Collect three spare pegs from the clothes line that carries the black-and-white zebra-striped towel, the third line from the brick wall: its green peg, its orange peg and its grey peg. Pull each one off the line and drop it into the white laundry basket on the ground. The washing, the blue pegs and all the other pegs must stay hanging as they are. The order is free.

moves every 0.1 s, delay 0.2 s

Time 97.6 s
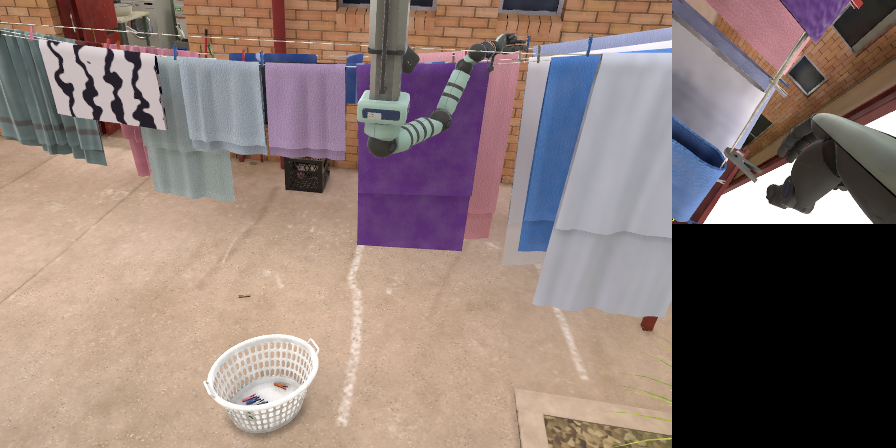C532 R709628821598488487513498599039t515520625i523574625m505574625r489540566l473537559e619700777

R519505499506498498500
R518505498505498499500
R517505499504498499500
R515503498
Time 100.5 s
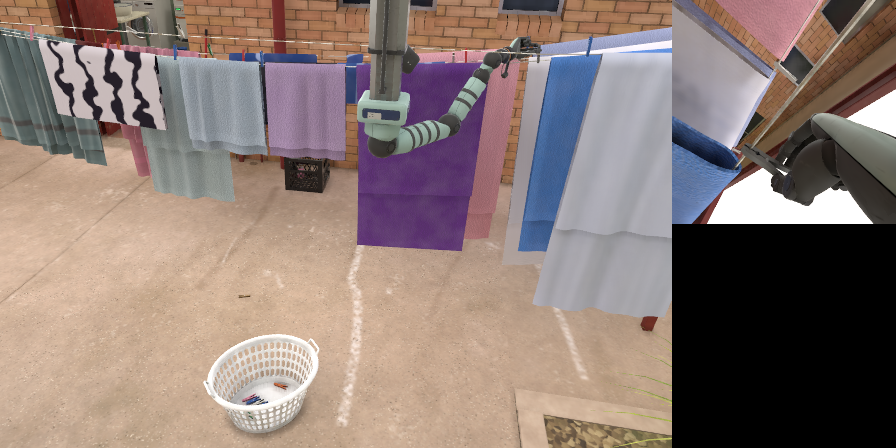C532 R724632820598486489509487599007t515536623i521558625m505558624r489540564l473537558e626700768

Rt503520491i499485494m500490496r500500497l500500498
Rt503516493i499487495m500492497r500500497l500500498
Rt503517493r500501497l500500498
Rr500501497l500501498
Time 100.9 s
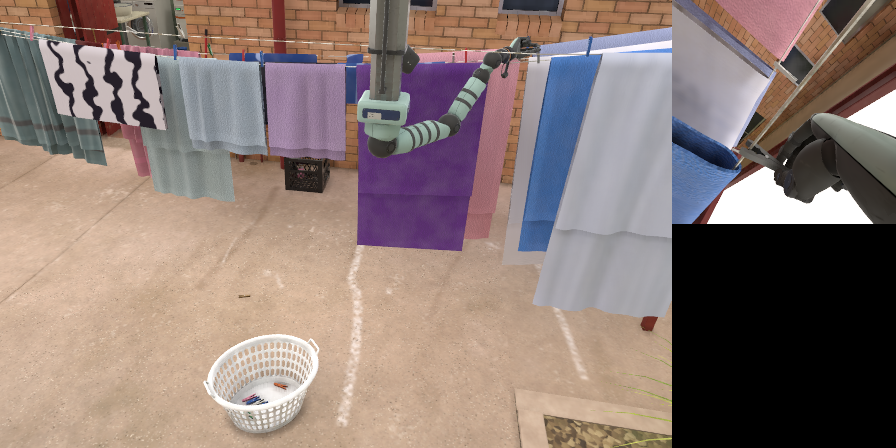C532 R724632820598486489509487599002t515539622i521557624m505556623r489540560l473537555e626700768

hold
hold
Rt503519492r500501499l500501498
hold
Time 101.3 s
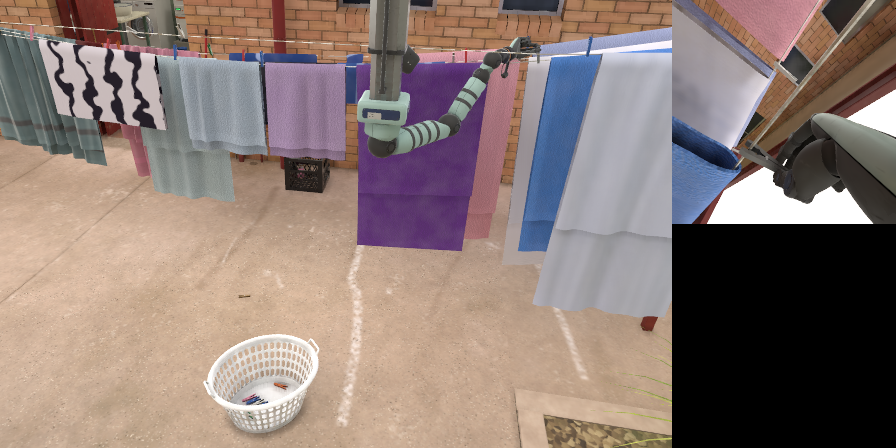C532 R724632820598486489509487599003t515538623i521557624m505556624r488541557l473538552e626700768

hold
R500495500r500501499l500501499
R499490499
R498486499
R498485499
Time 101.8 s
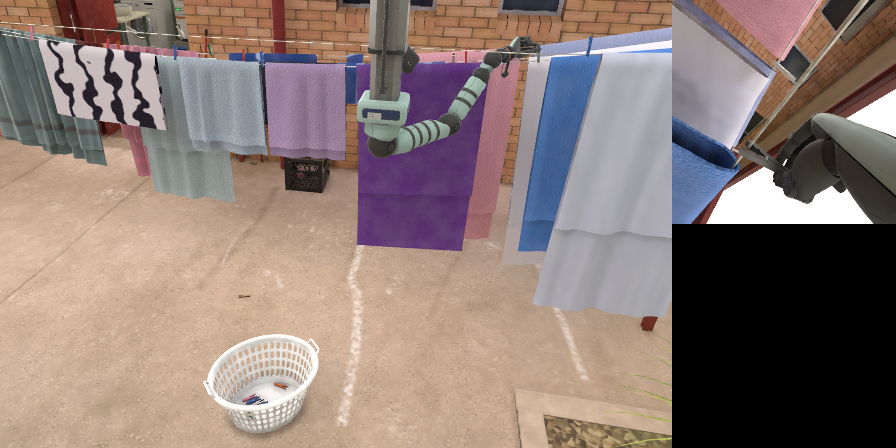C532 R724629820598486489509487599003t515538623i521557624m505556624r488542556l472540551e626698768

R497486498
R497490495501501499500
R496496492502502498500
R496501489502503498500
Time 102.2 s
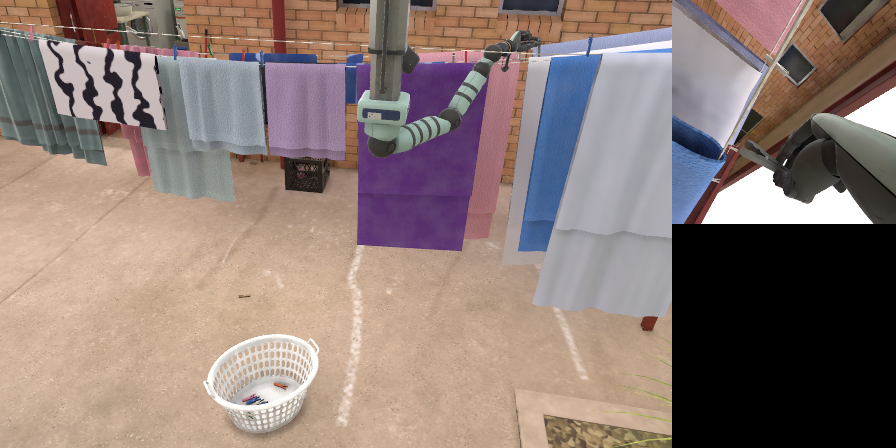C532 R723624819598486488510487599003t515538623i521557624m505556624r488543556l472540550e626694768

R494507484503505498500
R492511479505506498500
R489517472506507498500t503521491i499486494
R486523466507508497500t504524489i499484493m500490495
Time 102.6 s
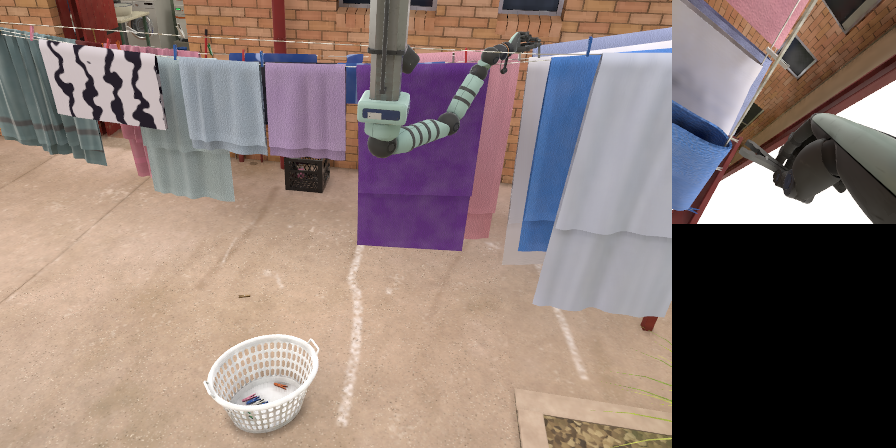C532 R720626812597484481516481597003t515538623i521557624m505556624r488543556l472540550e625703769

R484531463508508498500t504527487i499483492m500489494
R483537462509508499500t504528486i499482492m500488494
R483541463509507500500t505530485i498480491m500487494
R483543464508506500500
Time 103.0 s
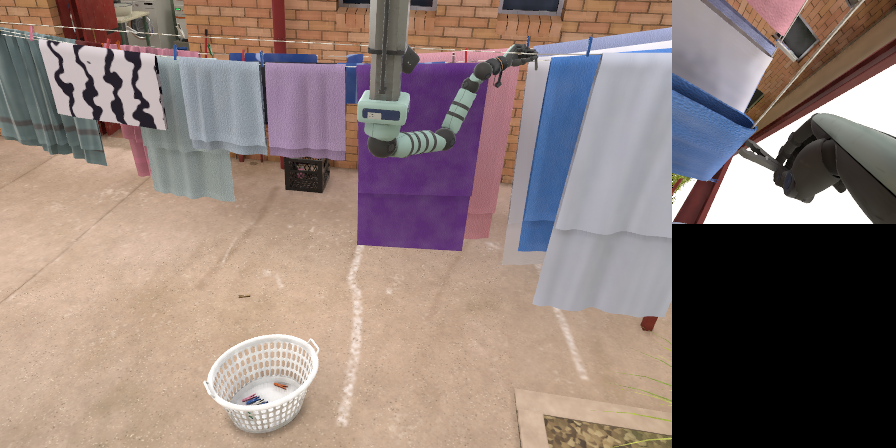C532 R713639795594484469525469592001t515539622i521556624m505555623r488543556l472540550e622722768

R484544465508506501500
R485546466507506501500
R485546467507505501500
R485547467507504502500
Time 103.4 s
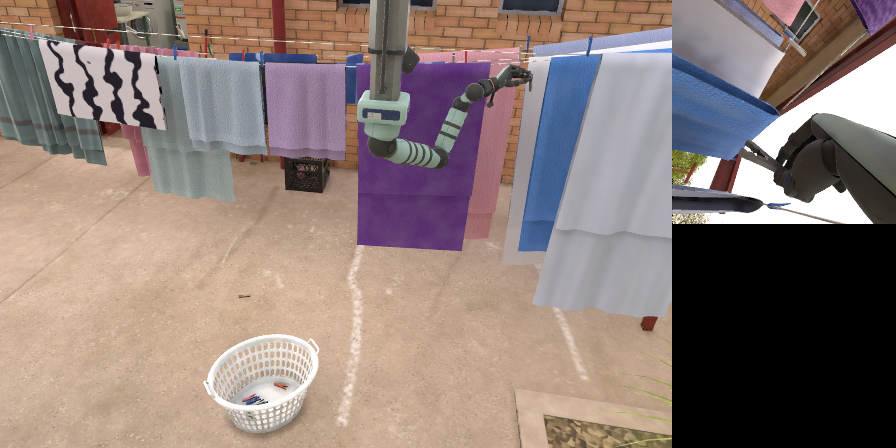C532 R706658779591489460533459585001t515539623i521556624m505554624r488543556l472540550e616743763

R485547469507504503500
R485547469508505503500
R485547469508505503500
R484547469507504504500
